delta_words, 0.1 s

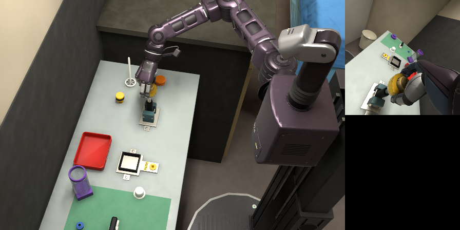R -38 1119 906, 0 100 0, -38 -1 -92, 46, tips 12 8 105, 21 67 106, 5 68 105, -8 35 47, -18 35 43. Base. Camera 1294, 3 81 58, 100 -4 0

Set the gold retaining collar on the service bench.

R up 17 tipaway 0 close 15t503532493i498482497m500483496r500500500l500500500 B500500500
